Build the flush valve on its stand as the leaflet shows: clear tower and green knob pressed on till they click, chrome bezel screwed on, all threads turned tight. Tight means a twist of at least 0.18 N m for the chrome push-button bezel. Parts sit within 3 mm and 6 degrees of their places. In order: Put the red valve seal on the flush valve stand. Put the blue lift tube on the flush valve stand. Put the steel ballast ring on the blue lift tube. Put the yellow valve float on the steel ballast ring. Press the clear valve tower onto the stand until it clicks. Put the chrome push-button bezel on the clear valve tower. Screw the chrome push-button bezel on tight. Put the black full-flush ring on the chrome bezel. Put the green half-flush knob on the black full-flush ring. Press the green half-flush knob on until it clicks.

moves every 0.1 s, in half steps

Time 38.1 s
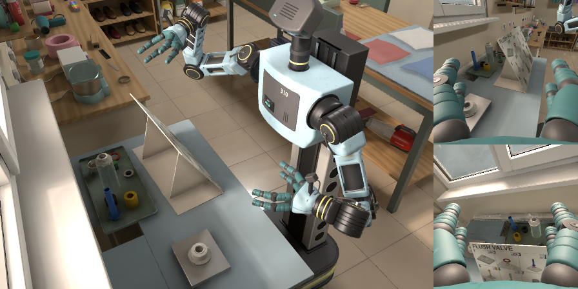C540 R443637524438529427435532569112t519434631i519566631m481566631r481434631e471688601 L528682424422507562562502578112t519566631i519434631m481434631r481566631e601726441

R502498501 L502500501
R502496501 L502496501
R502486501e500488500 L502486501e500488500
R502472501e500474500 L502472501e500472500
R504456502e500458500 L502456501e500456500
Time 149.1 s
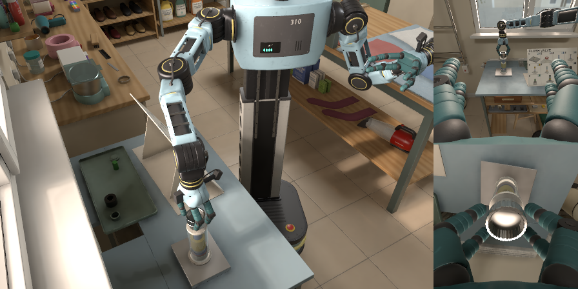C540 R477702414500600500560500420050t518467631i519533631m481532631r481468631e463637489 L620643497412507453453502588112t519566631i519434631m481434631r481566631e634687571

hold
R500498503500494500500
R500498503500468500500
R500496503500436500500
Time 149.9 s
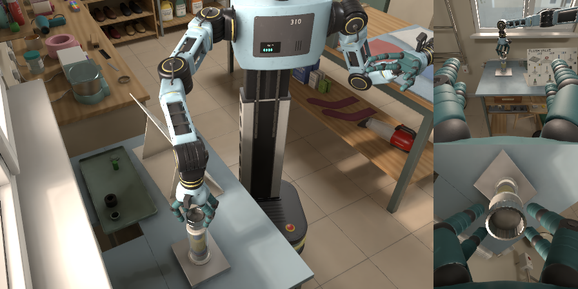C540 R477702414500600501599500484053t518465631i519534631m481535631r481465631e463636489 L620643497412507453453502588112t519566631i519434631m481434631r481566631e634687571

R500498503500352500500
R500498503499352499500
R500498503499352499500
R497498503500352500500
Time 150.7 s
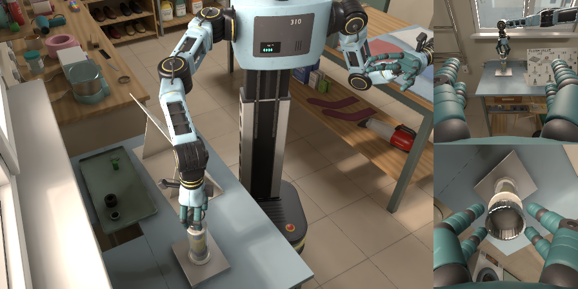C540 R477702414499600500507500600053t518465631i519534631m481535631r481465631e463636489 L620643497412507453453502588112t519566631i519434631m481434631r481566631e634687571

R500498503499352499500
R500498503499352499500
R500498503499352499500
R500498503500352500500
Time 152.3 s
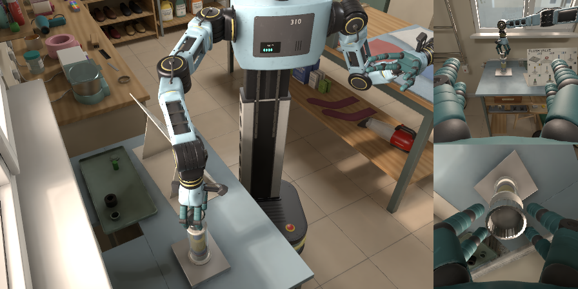C540 R477702414500600500488500401053t518465631i519534631m481535631r481465631e462635489 L620643497412507453453502589112t519566631i519434631m481434631r481566631e634687571

hold
hold
hold
hold
Rt500511500i500489500m500489500r500512500
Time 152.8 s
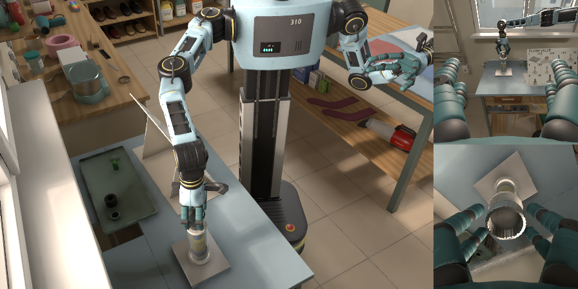C540 R477702414500600500491500400053t518465631i519534631m481535631r481465631e463635489 L620643497412507453453502588112t519566631i519434631m481434631r481566631e634687571

Rt500503500i500495500m500495500r500505500
Rt500503500
Rt500505500i500495500m500495500r500505500
Rt500505500r500504500
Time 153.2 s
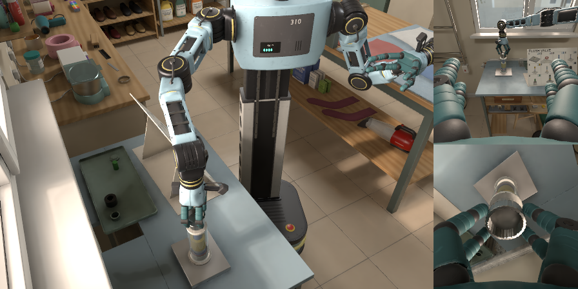C540 R477702414500600500491500400041t518472631i519528631m481528631r481472631e463635489 L620643497412507453453502588112t519566631i519434631m481434631r481566631e634687571

Rt500502500r500504500
Rt500502499i500497499
Rt500506498i500492498m500492498r500507498
Rt500508498i500490498m500490498r500510498
Ri500490498
Rm500491498
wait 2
R500502503500530500500
R500502503500564500500
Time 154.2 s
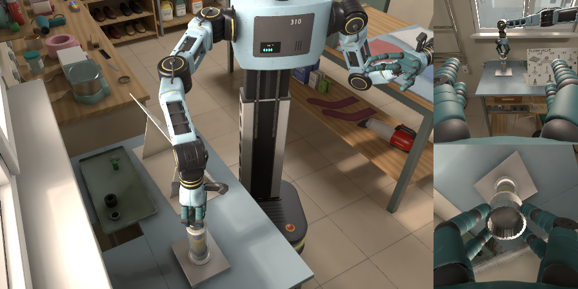C540 R477702414500600500488500401036t518474631i519526631m481526631r481474631e463635489 L620643497412507453453502588112t519566631i519434631m481434631r481566631e634687571

R499504504500602500500
R499504504500626500500
R500502503500640500500
R500502503500648500500
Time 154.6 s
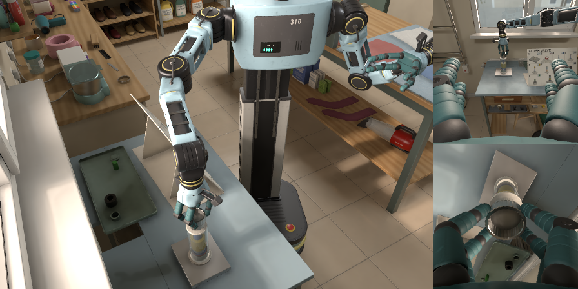C540 R477702414500600500432500427036t518474631i519526631m481526631r481474631e463636489 L620643497412507453453502588112t519566631i519434631m481434631r481566631e634687571

R499502501500650500500
R499502501500650500500
R500502503500648500500
R499502504500648500500
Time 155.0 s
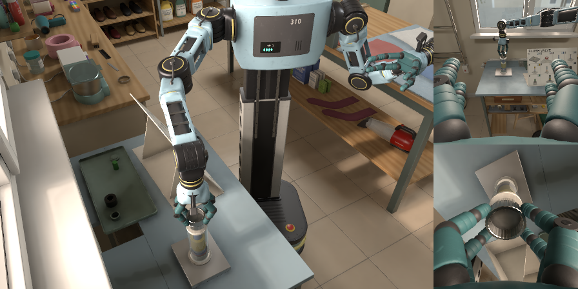C540 R477702414500600500400500501036t518474631i519526631m481526631r481474631e463636489 L620643497412507453453502588112t519566631i519434631m481434631r481566631e634687571

R497504503500648500500
R497502503501648501500
R500502503501650501500
R500502503501650501500
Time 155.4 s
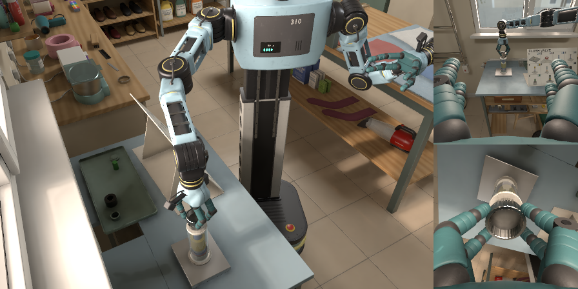C540 R477702414500600500433500574036t518474631i519526631m481526631r481474631e463636489 L620643497412507453453502588112t519566631i519434631m481434631r481566631e634687571

R497502503499650501500
R497502503499648501500
R497502503500648500500
R499502504500648500500
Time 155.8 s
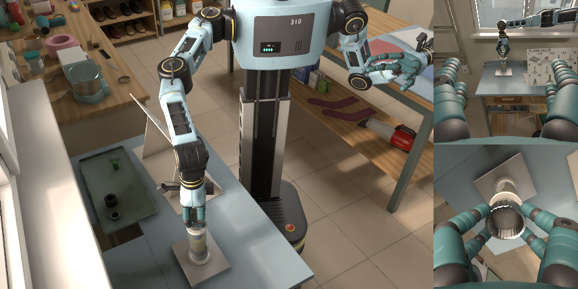C540 R477702414500600499510501599036t518474631i519526631m481526631r481474631e463637489 L620643497412507453453502588112t519566631i519434631m481434631r481566631e634687571

R499504504501648501500
R499502504501648501500
R499502504501650501500e508498497
R499502504500650500500
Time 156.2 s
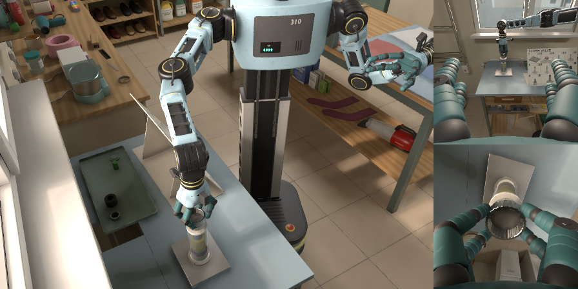C540 R477702414499600500580500560036t518474631i519526631m481526631r481474631e463637489 L620643497412507453453502588112t519566631i519434631m481434631r481566631e634687571

R499502504500650500500
R497502503500648500500
R497502503500648500500
R499502504500646500500
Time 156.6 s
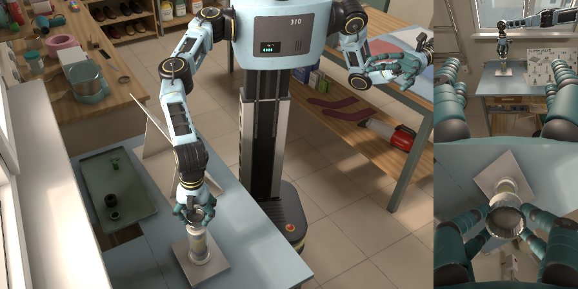C540 R477702414500600500598500481036t518474631i519526631m481526631r481474631e463637489 L620643497412507453453502588112t519566631i519434631m481434631r481566631e634687571

R499502504500634500500
R499502504500614500500
R499502504500576500500
hold
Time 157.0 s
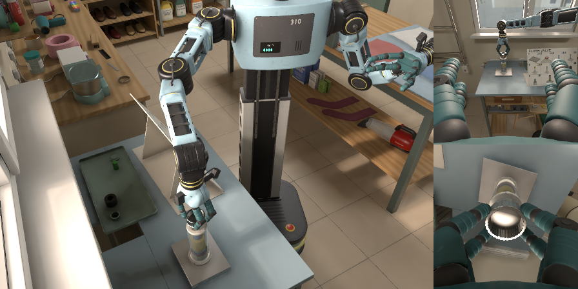C540 R477702414500600500565500424036t518474631i519526631m481526631r481474631e463637489 L620643497412507453453502588112t519566631i519434631m481434631r481566631e634687571

R499502504500516500500
hold
hold
hold
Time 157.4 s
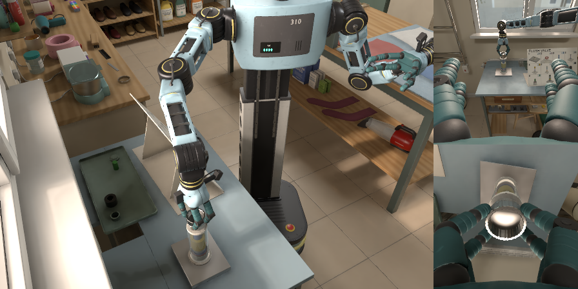C540 R477702414500600500559500420037t518473631i519527631m481527631r481474631e463637489 L620643497412507453453502588112t519566631i519434631m481434631r481566631e634687571

Rt500503500i500495499m500495499r500504499
Rt500499500i500499500m500499500r500499500
Rt500498500i500502500m500502500r500498500
Rt500496500i500504500m500504500r500496500
Rt500493500i500508500m500508500r500492500
Ri500508500m500508500
Ri500505500m500505500
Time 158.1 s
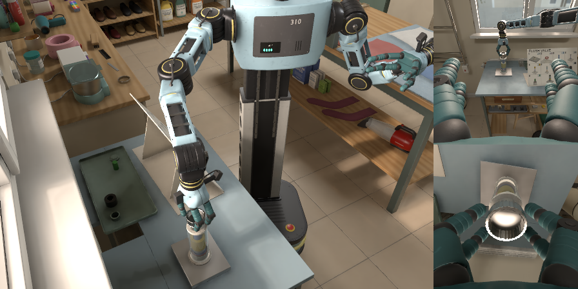C540 R477703414500600500560500420051t518467631i519533631m481533631r481467631e463637489 L620643497412507453453502589112t519566631i519434631m481434631r481566631e634687571

Ri500501500m500502500r500498500
R500498503500482500500
R500496503500452500500
R500496503500416500500
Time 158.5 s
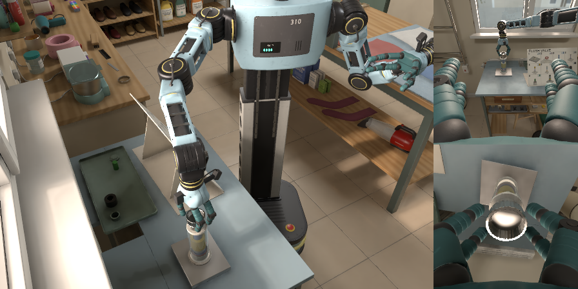C540 R477703414500600500566500425053t518466631i519535631m481535631r481466631e463637489 L620643497412507453453502588112t519566631i519434631m481434631r481566631e634687571

R500496503500386500500
R500496503500366500500
R500498503501358499500
R500498503501354499500
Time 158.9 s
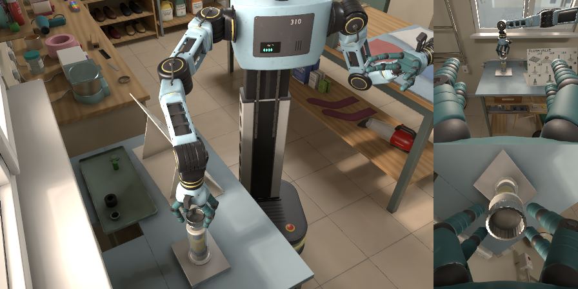C540 R477702414500600500599500484053t518466631i519535631m481535631r481466631e463637489 L620643497412507453453502588112t519566631i519434631m481434631r481566631e634687571

R500498503500352500500
R499498501499352499500
R499498501499352499500
R500498503500352500500
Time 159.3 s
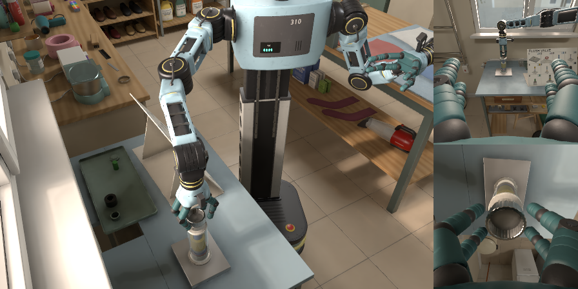C540 R477702414500600500579500562053t518466631i519535631m481535631r481466631e463636489 L620643497412507453453502588112t519566631i519434631m481434631r481566631e634687571

R500498503500352500500
R500498503500352500500
R500500503500352500500
R500500503499352499500
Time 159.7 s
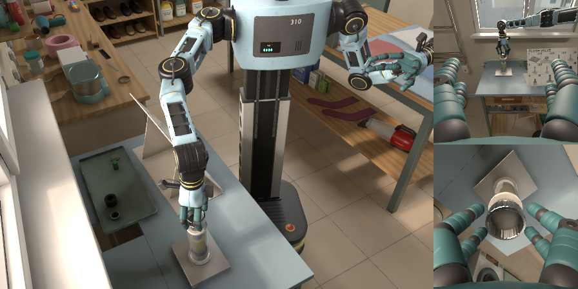C540 R477702414500600500508500600053t518466631i519535631m481535631r481466631e463636489 L620643497412507453453502588112t519566631i519434631m481434631r481566631e634687571

R500500503499352499500
R499498504499352499500
R499498504500352500500
R500498503500350500500
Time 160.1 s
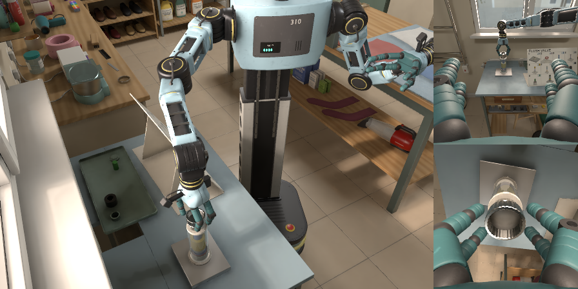C540 R477702414500600500439500580053t518466631i519535631m481535631r481466631e463636489 L620643497412507453453502589112t519566631i519434631m481434631r481566631e634687571

R500498503500350500500
R500498503499352499500
R500498503499352499500
R500498503499352499500
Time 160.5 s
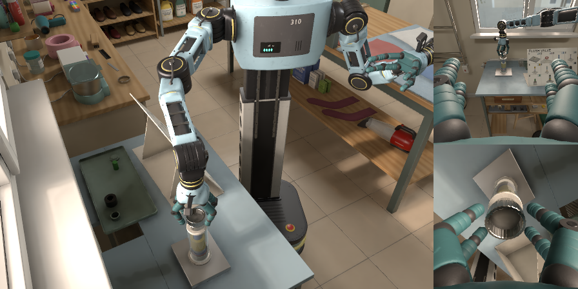C540 R477702414500600500400500498053t518466631i519535631m481535631r481466631e462636489 L620643497412507453453502589112t519566631i519434631m481434631r481566631e634687571

R500500503500352500500
R500500503500352500500
R500500503500352500500
R500498503501360499500
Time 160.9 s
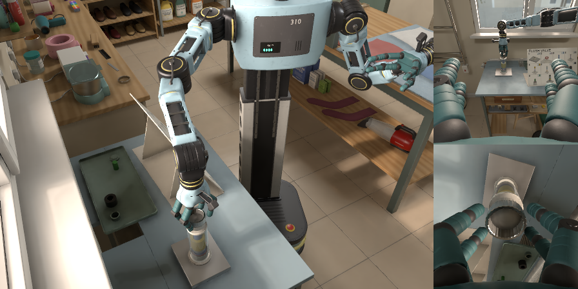C540 R477702414500600500434500425053t518466631i519534631m481535631r481466631e462636489 L620643497412507453453502588112t519566631i519434631m481434631r481566631e634687571

R499498501500374500500
R500498503500404500500
R500498503500442500500
hold
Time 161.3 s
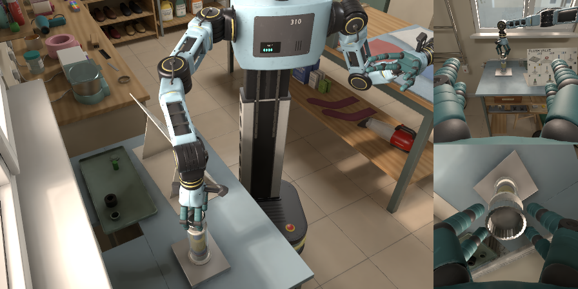C540 R477702414500600500488500401053t518466631i519535631m481535631r481466631e463636489 L620643497412507453453502588112t519566631i519434631m481434631r481566631e634687571

hold
hold
hold
Rt500506500i500494500m500494500r500506500
Rt500501500i500498500m500498500r500502500
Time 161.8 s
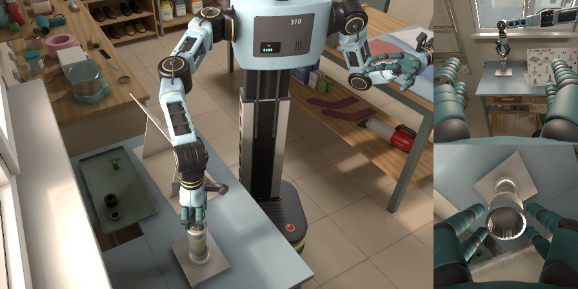C540 R477702414500600500491500400051t518467631i519533631m481534631r481466631e463636489 L620643497412507453453502588112t519566631i519434631m481434631r481566631e634687571

Rt500505499i500492499m500492499r500508499
Rt500505500i500495500m500495500r500505500
Ri500495500m500495500
Rt500504500i500496500m500496500r500504500
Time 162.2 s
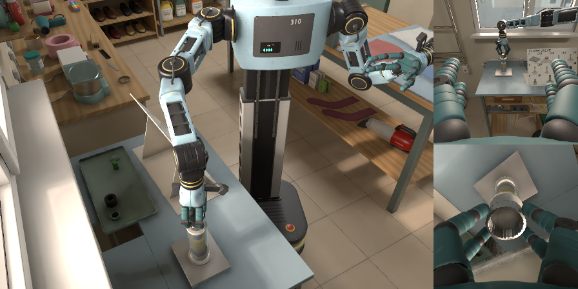C540 R477702414500600500491500400038t518473631i519527631m481527631r481473631e463636489 L620643497412507453453502588112t519566631i519434631m481434631r481566631e634687571

Rt501500500i500499500m500499500r500500501
Rt500503499i500495499m500495499r500505499
Rt500506499i500489498m500490498r500510498
hold
hold
Ri500491498
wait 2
R499502504500532500500
R499504504500564500500
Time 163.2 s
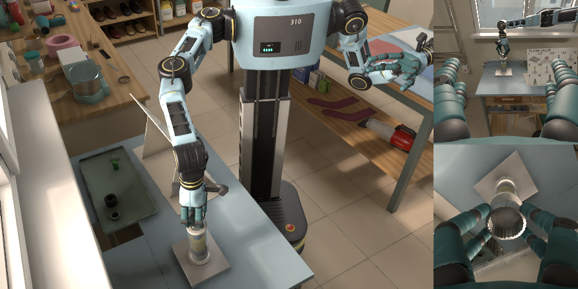C540 R477702414500600500484500401036t519474631i519526631m481526631r481474631e463636489 L620643497412507453453502588112t519566631i519434631m481434631r481566631e634687571

R499504504500602500500
R499504504500626500500
R499502504500642500500
R500502503500648500500
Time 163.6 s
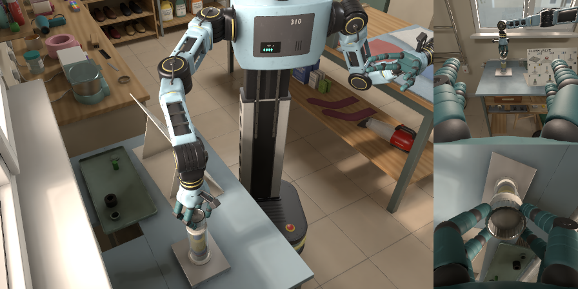C540 R477703414501600500425500434036t519474631i519526631m481526631r481474631e463636489 L620643497412507453453502588112t519566631i519434631m481434631r481566631e634687571

R500502503500650500500
R500504503501650501500
R500504503501648501500
R500502503501648501500
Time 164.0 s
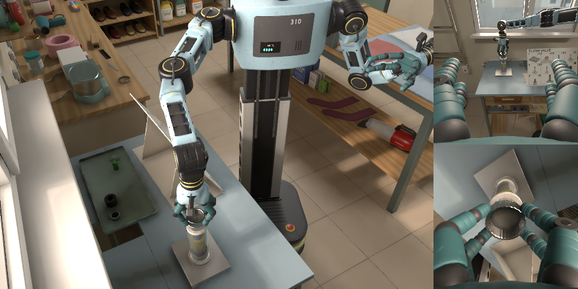C540 R477703414500600500401500511036t519474631i519526631m481526631r481474631e463636489 L620643497412507453453502588112t519566631i519434631m481434631r481566631e634687571

R500502503499648501500
R500502503499650501500
R500502503499650501500
R500502503500650500500
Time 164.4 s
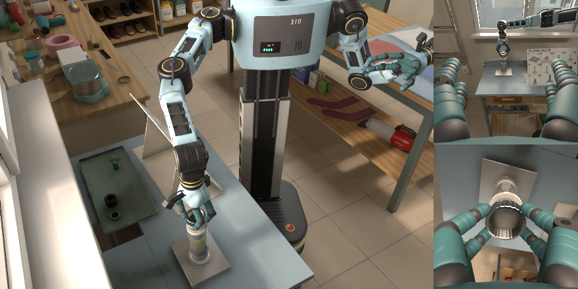C540 R477703414500600499441500581036t519474631i519526631m481526631r481474631e463637489 L620643497412507453453502589112t519566631i519434631m481434631r481566631e634687571

R500504503500650500500
R500504503500650500500
R500502503500648500500
R500502503501648501500
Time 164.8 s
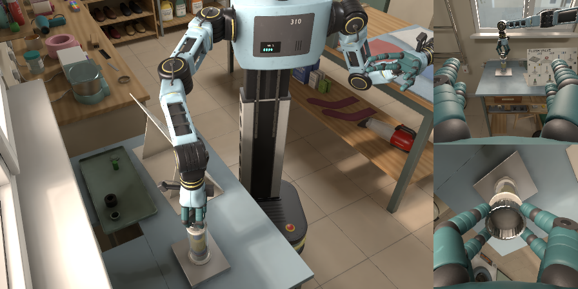C540 R477703414500600499520501598036t519474631i519526631m481526631r481474631e463637489 L620643497412507453453502588112t519566631i519434631m481434631r481566631e634687571

R500502503500648500500e507496496
R500504503500650500500
R500502503500650500500
R499502501500650500500
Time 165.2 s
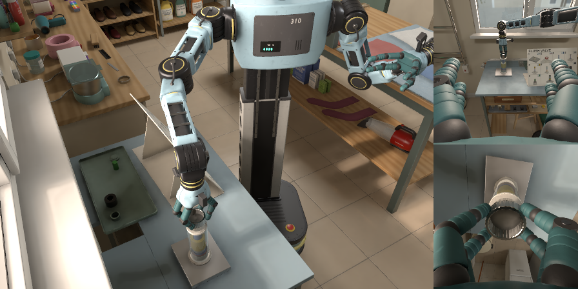C540 R477703414499600500586501551036t519474631i519526631m481526631r481474631e464636489 L620643497412507453453502589112t519566631i519434631m481434631r481566631e633686571

R499502501500650500500
R500504503500650500500
R499504504500650500500
R499502504500646500500
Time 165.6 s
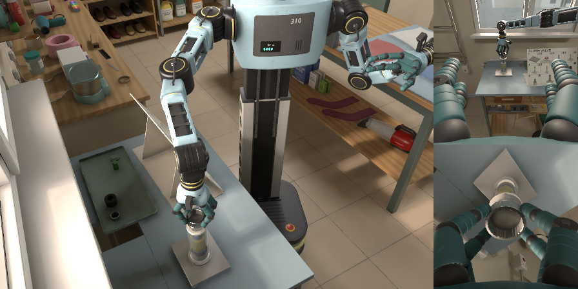C540 R477703414500600500596500471036t519474631i519526631m481526631r481474631e464637489 L620643497412507453453502588112t519566631i519434631m481434631r481566631e634686571

R499502504500634500500
R500502503500614500500
R499502504500576500500
hold
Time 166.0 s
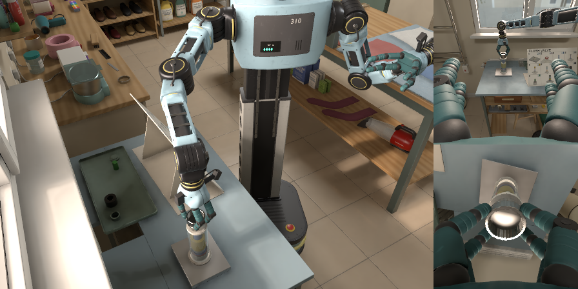C540 R477703414500600500563500422036t519474631i519526631m481526631r481474631e464637489 L620643497412507453453502588112t519566631i519434631m481434631r481566631e634686571

R499502504500516500500
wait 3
Rt500503499i500495499m500496499r500505499
Rt500499500i500499500m500499500r500499500
Rt500498500i500502500m500502500r500498500
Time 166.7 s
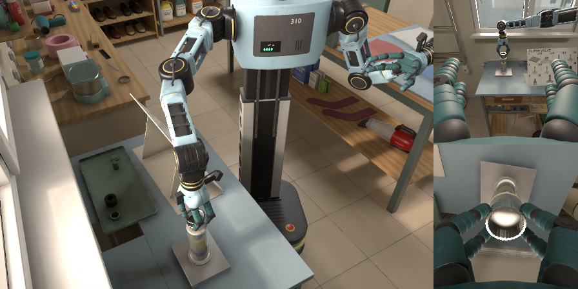C540 R477703414500600500560500420038t519473631i519527631m481527631r481473631e464637489 L620643497412507453453502588112t519566631i519434631m481434631r481566631e633686571

Rt500496500i500504500m500504500r500496500
Rt500492500i500508500m500507500r500492500
Ri500508500m500507500
Rt500496500i500505500m500504500
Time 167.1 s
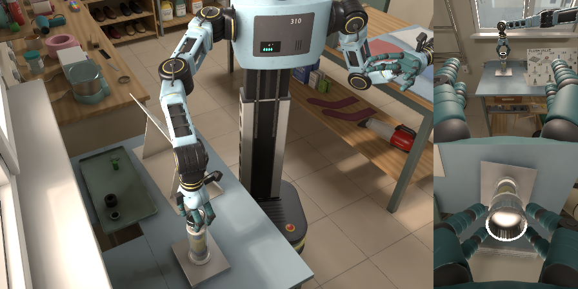C540 R477704414500600500560500420052t519466631i519534631m481534631r481466631e464637489 L620643497412507453453502589112t519566631i519434631m481434631r481566631e633686571

R500498503i500502500r500498500
R500498503499482499500
R501496501499452499500
R500496503500418500500
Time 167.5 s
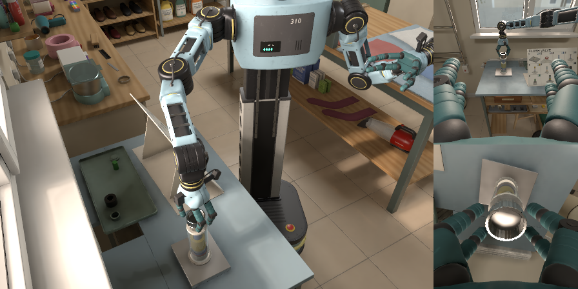C540 R477703414500600500570500429053t519465631i519535631m481534631r481465631e463637489 L620643497412507453453502589112t519566631i519434631m481434631r481566631e633686571

R500496503500390500500
R500496503500372500500
R500498503501362499500
R500498503500360500500
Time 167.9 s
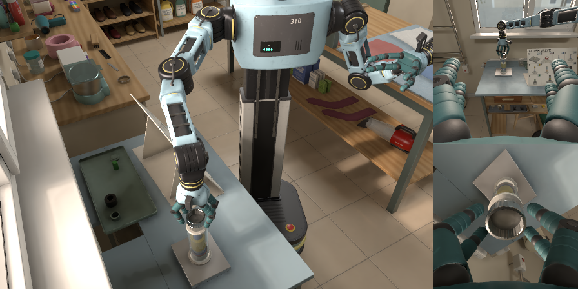C540 R477703414500600500600500491053t519465631i519535631m481534631r481465631e464637489 L620643497412507453453502588112t519566631i519434631m481434631r481566631e633686571

R500498503500358500500
R500498503500358500500
R500498503500358500500
R500500503500358500500
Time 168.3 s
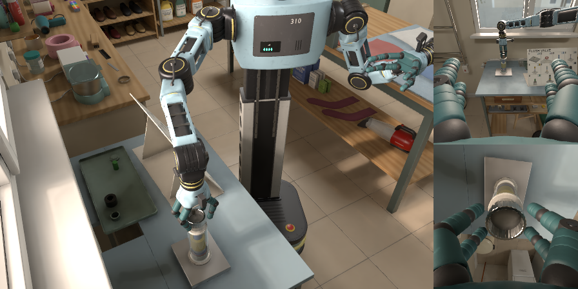C540 R477703414500600500576500565053t519465631i519535631m481534631r481465631e464636489 L620643497412507453453502588112t519566631i519434631m481434631r481566631e633686571

R500498503500358500500
R500498503500358500500
R500498503499358499500
R500498503499358499500
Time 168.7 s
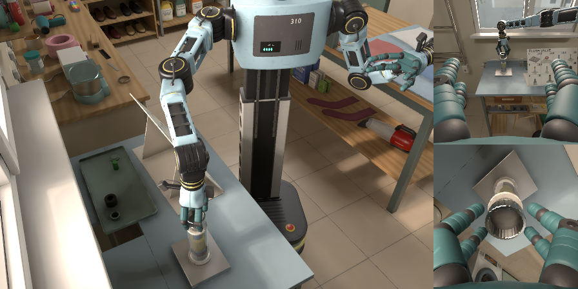C540 R477703414500600500506500600053t519465631i519535631m481534631r481465631e464636489 L620643497412507453453502588112t519566631i519434631m481434631r481566631e633686571

R497500503499360499500
R497500503500360500500
R500498503500358500500
R500498503500358500500
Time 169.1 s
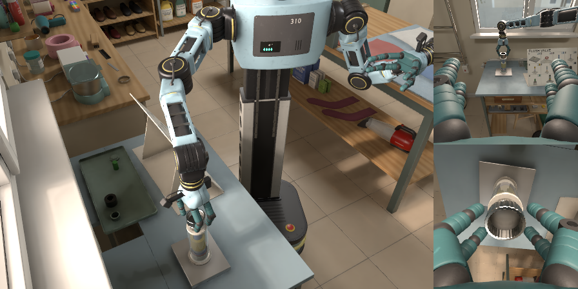C540 R477703414500600500433500575053t519465631i519535631m481534631r481465631e463636489 L620643497412507453453502588112t519566631i519434631m481434631r481566631e633686571

R500498503500358500500
R500498503499358499500
R500498503499358499500
R500498503499358499500
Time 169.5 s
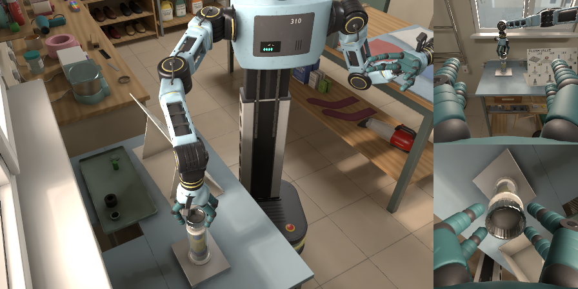C540 R477703414500600499400500505053t519465631i519535631m481534631r481465631e463636489 L620643497412507453453502589112t519566631i519434631m481434631r481566631e633686571

R500498503500358500500
R500498503500366500500
R500498503500378500500
R500500503500408500500
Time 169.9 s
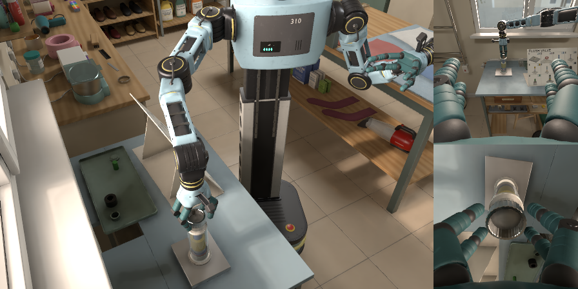C540 R477703414500600499423500436053t519465631i519535631m481534631r481465631e463636489 L620643497412507453453502588112t519566631i519434631m481434631r481566631e633686571

R499500504500444500500
hold
hold
R500498503
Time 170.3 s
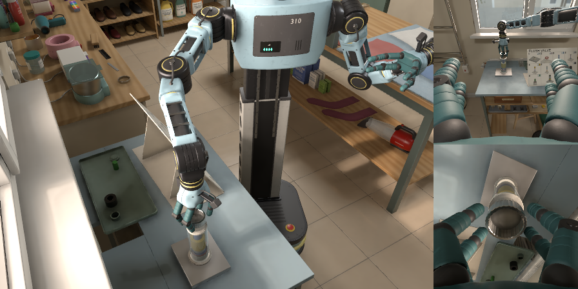C540 R477703414500600500435500424053t519465631i519535631m481534631r481465631e463636489 L620643497412507453453502588112t519566631i519434631m481434631r481566631e633686571

hold
Rt500506500i500494500m500494500r500506500
Rt500501500i500498500m500498500r500502500
Rt500505500i500492499m500492499r500508499
Rt500505500i500495500m500495500r500505500
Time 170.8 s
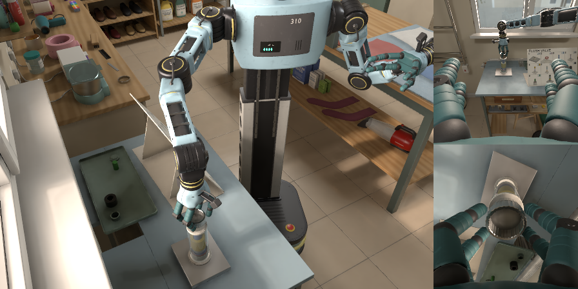C540 R477703414500600500435500424044t519470631i519530631m481529631r481471631e463636489 L620643497412507453453502588112t519566631i519434631m481434631r481566631e633686571

Ri500495500m500495500
Rt500504500i500499500m500501500r500504500
Rt500500501i500499500m500499500r500501500
Rt500503499i500494499m500493499r500505499
Rt500506499i500488498m500488498r500510498
hold
Rt500506499i500490498
Ri500491498m500491498
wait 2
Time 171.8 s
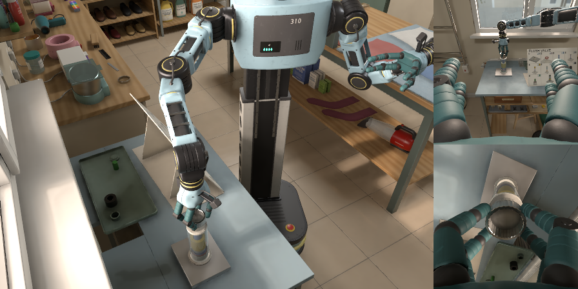C540 R477703414500600500435500424037t519474631i519527631m481526631r481474631e463636489 L620643497412507453453502588112t519566631i519434631m481434631r481566631e633686571

R500500503500530500500
R500502503500564500500
R500504503500596500500
R500502503500614500500
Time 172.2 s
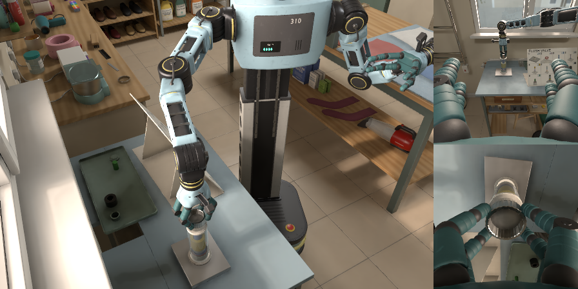C540 R477703414500600500413500451037t519474631i519527631m481526631r481474631e463636489 L620643497412507453453502588112t519566631i519434631m481434631r481566631e633686571

R500502503500622500500
R500502503500626500500
R500502503500628500500
R500502503500628500500
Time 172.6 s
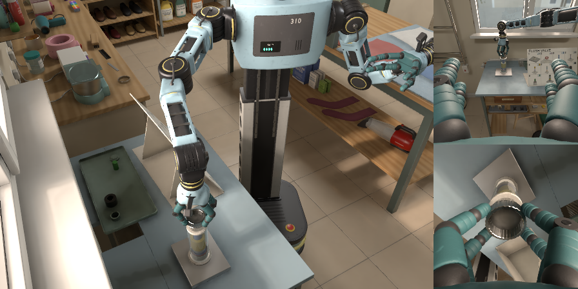C540 R477703414500600500402500518037t519474631i519526631m481526631r481474631e463636489 L620643497412507453453502588112t519566631i519434631m481434631r481566631e633686571

R500502503500628500500
R500502503500628500500
R500502503500628500500
R500502503500626500500
